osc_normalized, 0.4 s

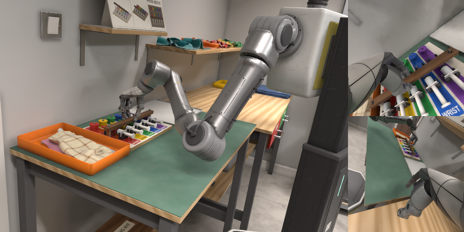R 408 -223 130, 0 0 -100, 34 94 0, 47, tips 12 8 134, 16 94 136, 7 47 81, -11 43 71. L 513 411 64, 1 -1 -100, -94 -33 0, 16, tips 16 -34 134, 25 -66 135, 7 -66 135, -11 -47 60. Base. Camera -400 1083 434, 68 -68 -29, -68 -73 11

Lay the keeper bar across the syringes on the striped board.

[0.000, 0.000, 0.000, 0.000, 0.000, 0.000, 0.10, 0.000, 0.000, 0.000, 0.000, 0.000, 0.000, 0.000, 0.000, 0.000, 0.000, 0.000, 0.000, -0.001, -0.002, 0.000, 0.000, 0.000, 0.000, 0.63, 0.018, 0.157, 0.051, 0.010, -0.091, 0.027, 0.005, -0.077, 0.031, 0.000, 0.000, 0.000, 0.000, 0.000, 0.000]
